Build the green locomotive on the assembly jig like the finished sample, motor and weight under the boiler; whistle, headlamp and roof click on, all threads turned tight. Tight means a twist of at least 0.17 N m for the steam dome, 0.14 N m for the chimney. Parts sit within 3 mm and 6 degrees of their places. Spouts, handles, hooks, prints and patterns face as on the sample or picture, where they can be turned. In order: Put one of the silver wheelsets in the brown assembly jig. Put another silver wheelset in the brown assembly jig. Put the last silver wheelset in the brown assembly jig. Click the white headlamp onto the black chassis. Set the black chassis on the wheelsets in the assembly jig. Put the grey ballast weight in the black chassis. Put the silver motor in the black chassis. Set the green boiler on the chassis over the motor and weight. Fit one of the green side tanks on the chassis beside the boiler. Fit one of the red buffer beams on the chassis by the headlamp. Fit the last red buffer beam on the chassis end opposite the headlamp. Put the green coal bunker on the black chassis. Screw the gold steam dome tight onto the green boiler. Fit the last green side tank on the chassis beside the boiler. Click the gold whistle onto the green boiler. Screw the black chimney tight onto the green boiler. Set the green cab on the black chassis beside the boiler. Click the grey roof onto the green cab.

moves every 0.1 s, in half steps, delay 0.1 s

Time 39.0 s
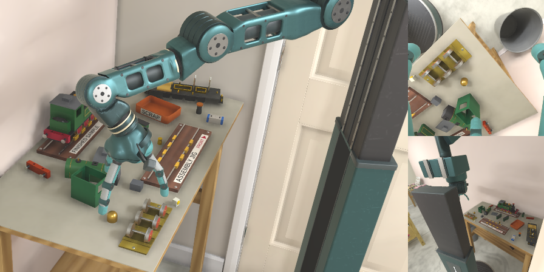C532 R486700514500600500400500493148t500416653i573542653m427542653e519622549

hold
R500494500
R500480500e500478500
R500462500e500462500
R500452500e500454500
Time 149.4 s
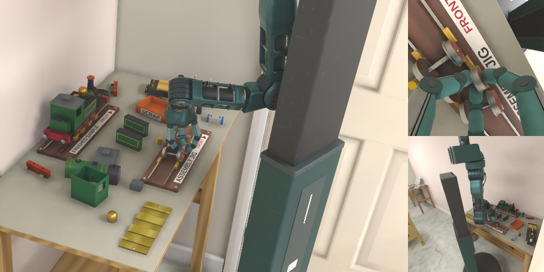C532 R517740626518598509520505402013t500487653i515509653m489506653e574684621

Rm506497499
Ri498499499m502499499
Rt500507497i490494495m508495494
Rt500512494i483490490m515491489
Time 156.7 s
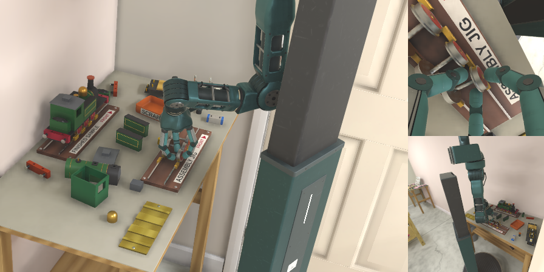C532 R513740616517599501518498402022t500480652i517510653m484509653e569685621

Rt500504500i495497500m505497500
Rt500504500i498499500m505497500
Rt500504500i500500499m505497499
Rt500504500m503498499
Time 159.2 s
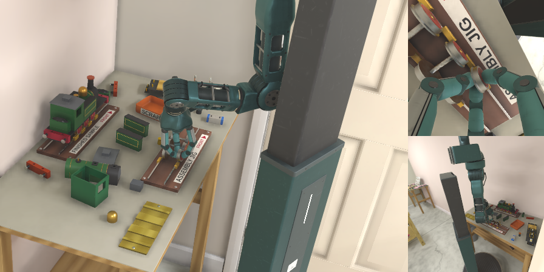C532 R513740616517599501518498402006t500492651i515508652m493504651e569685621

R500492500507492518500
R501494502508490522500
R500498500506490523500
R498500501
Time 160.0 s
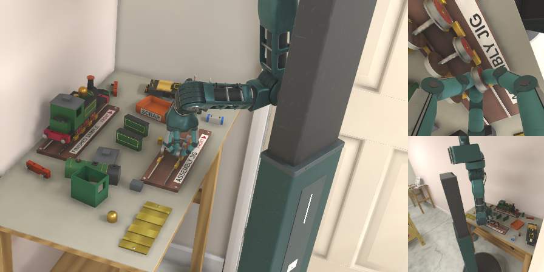C532 R513739616500600507524507403006t500492651i514508652m493504651e575683627

R500504500501500502500
R500508500
R500510500500500503500t501512493i480487487m516492489
R500510500t501512493i480487487m516492489
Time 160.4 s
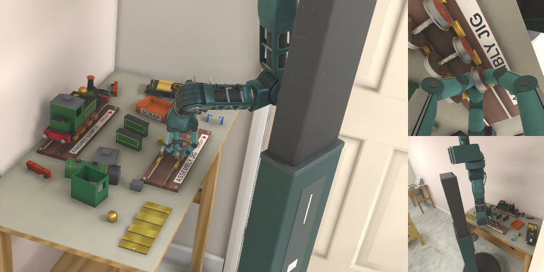C532 R513740616499600507524507403006t500492651i514508652m493504651e575683627

R500508500t501512493i480487487m516492489
R500504500t501512493i480487487m516492490
Rt501512493i481487488m516492490
Rt501512493i481487487m516492490
Rt501512493i480487487m516492490
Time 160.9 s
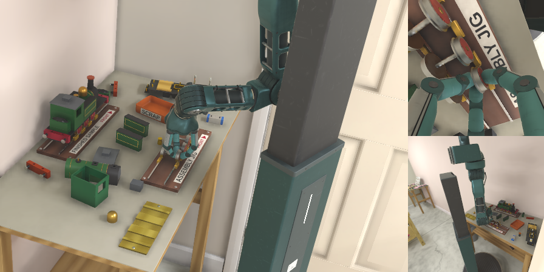C532 R512741616498600507524507403008t500490652i516509652m492505651e575683627

R500502500t501512493i480487487m516492490
Rt501509495i485490491m513494493
Rt500503499i495496498m504498498
R500500500t500499500i501500500m499500500
Rt500499500
R500498500t500498500i501501500m499501500
Rt500498500i501501500m498501500
R500494500t500492500i505503500m493504500
R500484500t500486500i511506499m486508500
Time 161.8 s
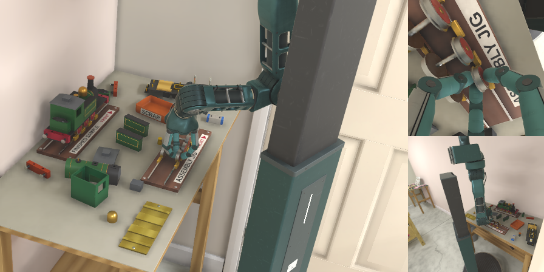C532 R512740616498600507524507403014t500487652i518510652m489506651e576683627

R500474503500502500500t500482500i514508500m483510501
R498462517497514503500t500482500i515509500m483510501
R496450537494530508500t500482500i515509500m484509501
R494446562495544509500t500482500i516509500m484509500
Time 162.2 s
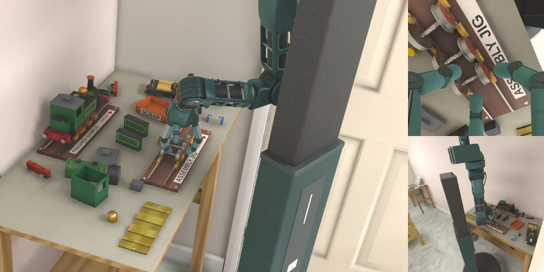C532 R512731621495600504510505401063t500461652i537522652m467519652e577683625

R493450583499554511500t500482500i516509500m484509500
R493458599503558510500t500482500i516509500m484510500
R494466609506558508500t500483500i516509500m484509500
R494474616508558504500t500485500i514508500m485508500
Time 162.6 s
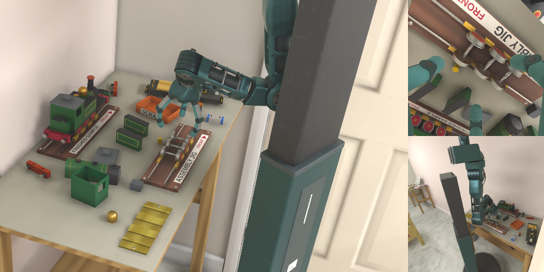C532 R511724639492599508475505403103t500441652i555532653m450529652e575684616

R496480618511556501500i508504500
R497484619510552500500i502501500
R499486618509548498500i498499500
R501488621506544498500
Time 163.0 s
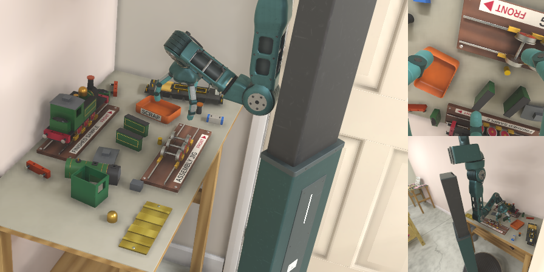C532 R511720663495599515441510420122t500432652i561535653m441534652e560686615

R501490621503542497500
R501492621502538499500
R501492621500534497500
R503494620497528497500
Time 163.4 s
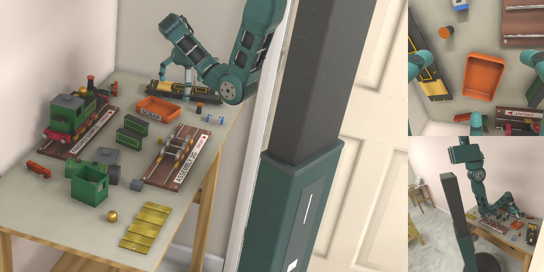C532 R512718688501599516422510439121t500432652i560535653m441534652e545684627

R504496616496524498500
R505500607493520501500
R506502599491516502500
R506506586491512502500
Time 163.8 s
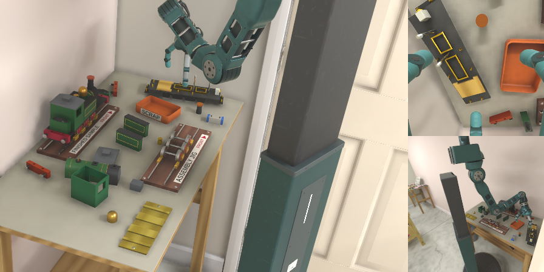C532 R513718710503600509413507451121t500432652i560535653m441534652e535678645

R504510574491510502500
R504514559491506505500
R504516546491504505500
R504518530493502504500
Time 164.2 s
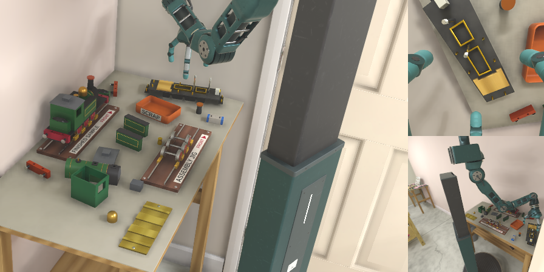C532 R514721723501600502411502455121t500432652i560535653m441534652e532671658

R501516517497502503500
R499510506
hold
R500500500500500500500
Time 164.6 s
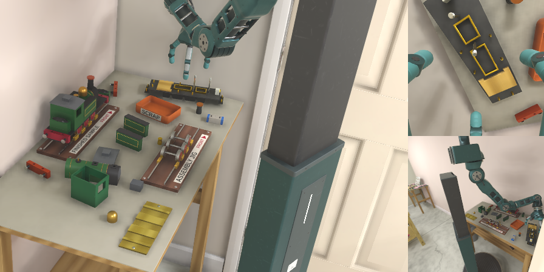C532 R514723725500600500410500456121t500432652i560535653m441534652e532670660

hold
hold
R500528500
R500556500
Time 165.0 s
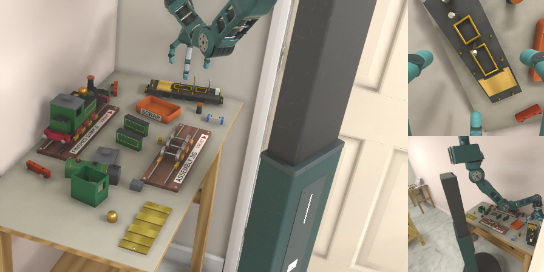C532 R514725725499600500410500456121t500432652i560535653m441534652e532670660

R500570500
R498568501
R500556500
R502542499
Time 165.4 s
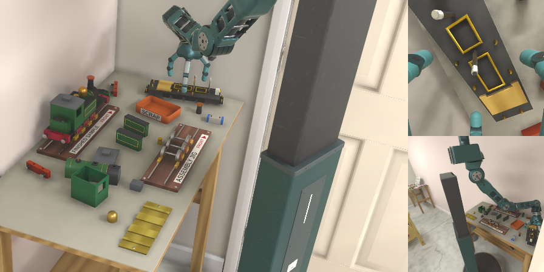C532 R514739725500600500410500456121t500432652i560535653m441534652e531669661

R500528500
R500520500
hold
hold
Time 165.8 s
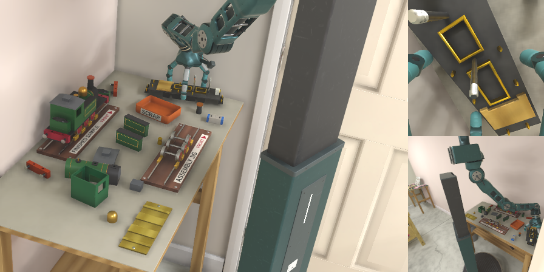C532 R514743725500600500410500456121t500432652i560535653m441534652e530668662

hold
Rt500509500i486492500m508496500
hold
Ri488493499
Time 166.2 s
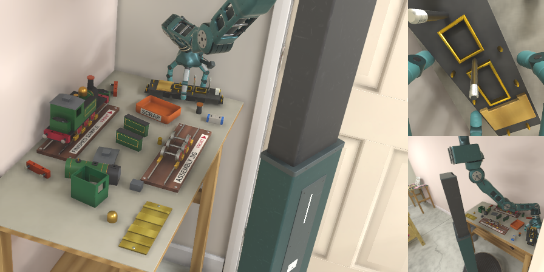C532 R514743725500600500410500456106t500438652i552530653m446531652e531668662

Rt500505500i488493499m503498500
Rt500510499i483490498m505497500
Rt500514498m507496501
Rt500516498i484491499m509495501
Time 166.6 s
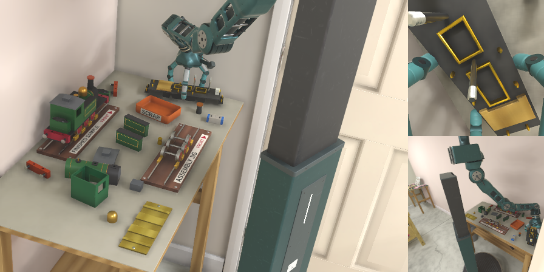C532 R514743725500600500410500456104t500441652i551530652m447531652e531668662

Rt500516499m511494501
Rt500514500m511493500
hold
hold
R500500500499500498500
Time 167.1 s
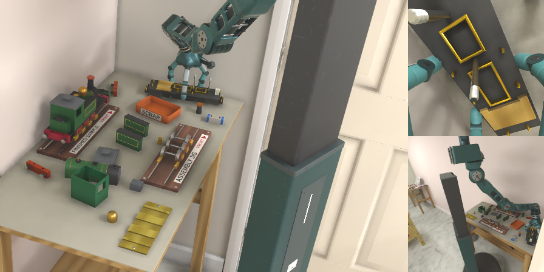C532 R514743725499600500410500456099t500445652i553530652m449529653e531668662

hold
hold
R497486497497500500500
R492474494492498499500
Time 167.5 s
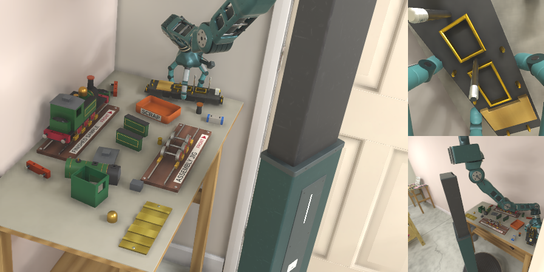C532 R514743725500600500410500456099t500446652i553530652m450529653e530668662

R482464484483492504500
R473458473472484507500
R461456462468468511500
R452460457472450513500
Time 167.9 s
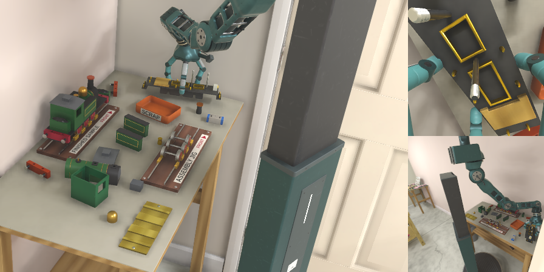C532 R510736721498599486414491449099t500446652i553531652m450529653e529666664

R449466457485438507500
R453470461500434500500
R461474468507440496500
R470480473509448495500
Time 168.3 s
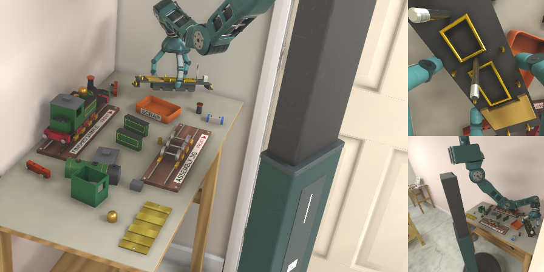C532 R499729711505598479448484416099t500446652i553531652m450529653e527670656

R476482481509456498500
R482484484506464498500
R487486487506474498500
R491490489503482497500
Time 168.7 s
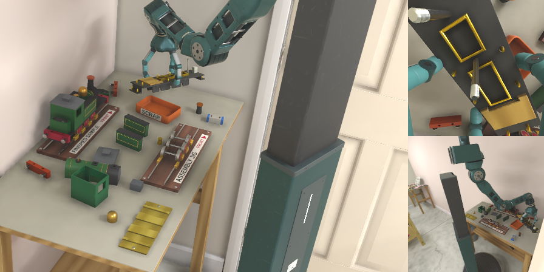C532 R495727708511598486470490405099t500446652i553531652m450529653e527673650

R495494494502490499500
hold
hold
hold
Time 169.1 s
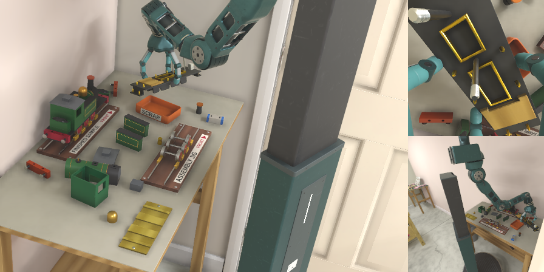C532 R494726707513598488476491403099t500446652i553531652m450529653e527674649

B497500504
B488500514
B476499530
R502494493 B463498546
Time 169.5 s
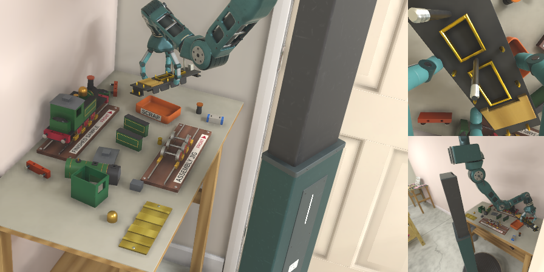C532 R494727705513598488478491403099t500446652i553531652m450529653e529674644

B452497559
B444497567
R503494495 B439496573
B437495577
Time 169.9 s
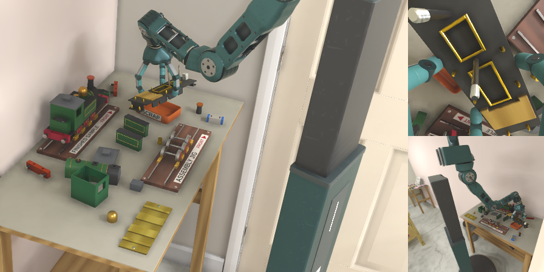C532 R494726677515598491495491401099t500446652i553531652m450529653e539674623

B437495576
B441496569
B448497560
B457497551
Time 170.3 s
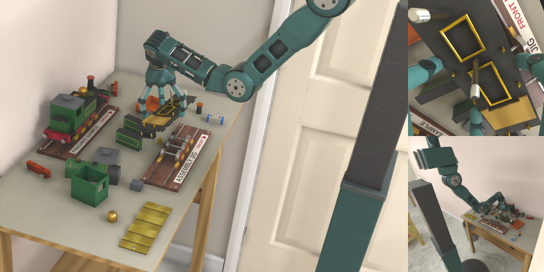C532 R501726643516598494516491402099t500446652i553531652m450529653e556674601

R498498504 B468498538
R497500505 B481499521
hold
R495502507
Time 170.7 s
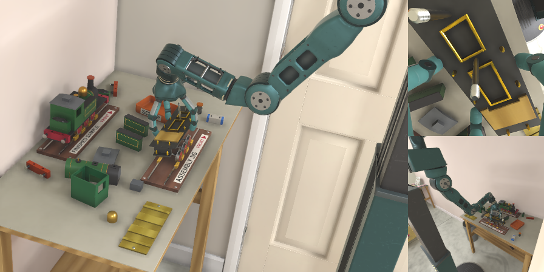C532 R507726629517599496525492404099t500446652i553531652m450529653e564674594

hold
hold
hold
hold
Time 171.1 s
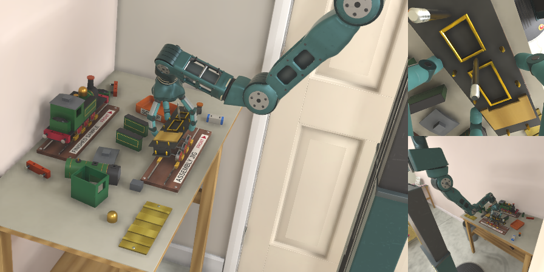C532 R506727630517598495525491404099t500446652i553531652m450529653e563674594

hold
hold
hold
R499506498
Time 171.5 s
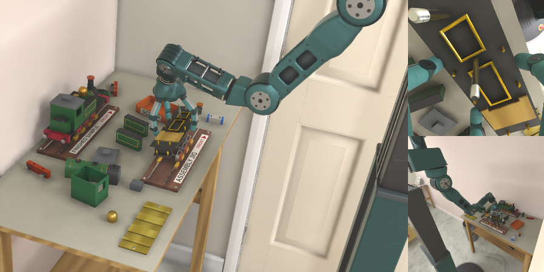C532 R506726630517598495525491404099t500446652i553531652m450529653e563674594

R502512496
hold
R502500499
hold
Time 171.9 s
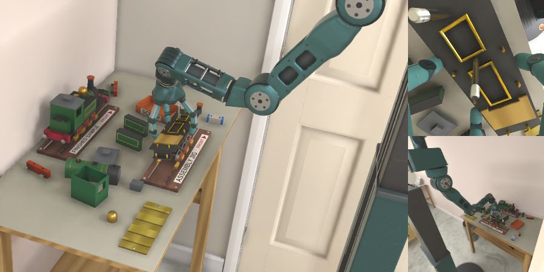C532 R506728629517598495525491404099t500446652i553531652m450529653e563674594

hold
hold
R501504502
R501508502499498498500
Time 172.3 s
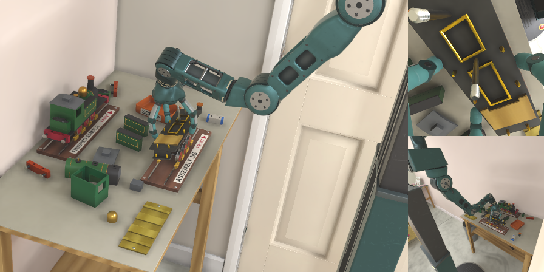C532 R506728630517598495525491404099t500446652i553531652m450529653e563674594

R501512502
R498508501
hold
R497500500
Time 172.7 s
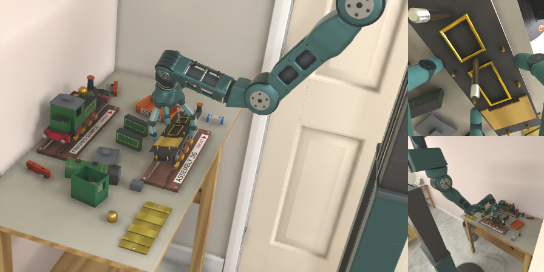C532 R506731630518598495526490404099t500446652i553531652m450529653e563674594

R497498500
R494496499
R496496501500500503500
R500498500501500507500
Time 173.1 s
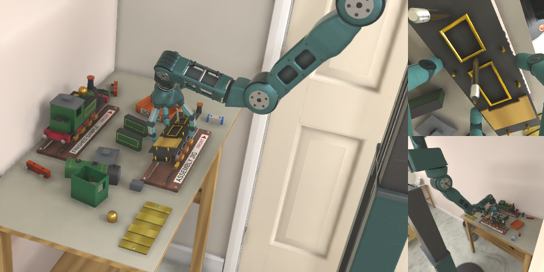C532 R505731630517598495526491404099t500446652i553531652m450529653e563673594

R507498499504500515500
R510498497507500521500
R512498495506500523500
R512500495506500523500
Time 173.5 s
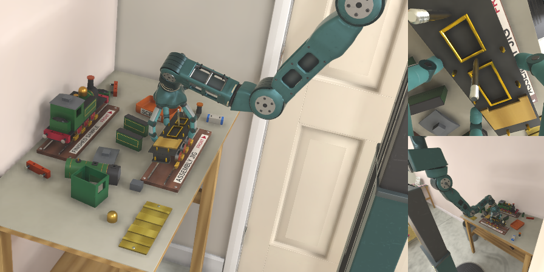C532 R506732630504600499527498404099t500446652i553531652m450529653e571678592

R507500499504500515500
R503500500
hold
hold
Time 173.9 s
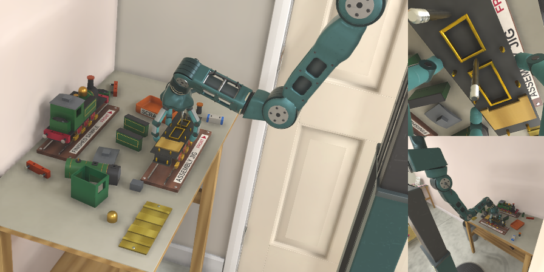C532 R507732630497600501527502404099t500446652i553531652m450529653e576680590

hold
hold
R502500499
R502506499498500501500
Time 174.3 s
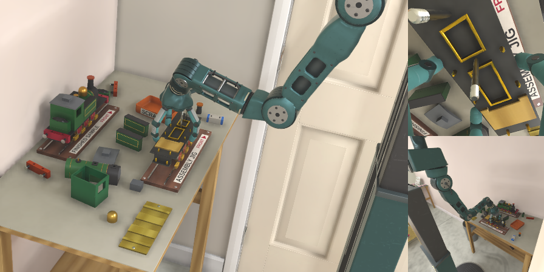C532 R507732630497600501527501404099t500446652i553531652m450529653e575680590

R502510499
R502510499
R502508499
R502508499
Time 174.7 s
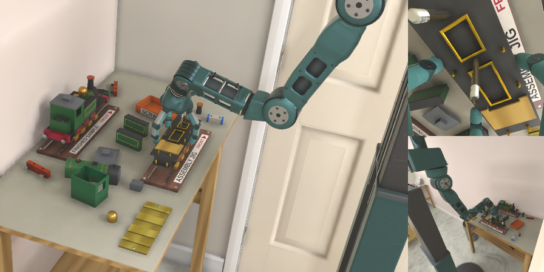C532 R507735629497600500527501404099t500446652i553531652m450529653e576680590

R502506499
R500504500
R500504500
hold
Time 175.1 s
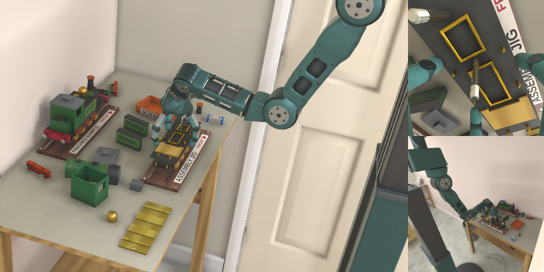C532 R507736629497600500527501404099t500446652i553531652m450529653e576680590

hold
hold
Rt500482500i511506500m488507500
Rt500477497i514508498m485509498
Rt500472495i516509497m482510497
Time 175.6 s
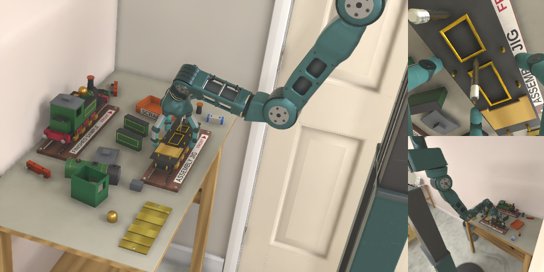C532 R507736629497600500527501404111t500438653i557533653m445532653e576680590

R502504499t500494499i509505499m492505499
Rt500508502i500500501m501500501
Rt500513503i496497502m505497501
Rt500509502
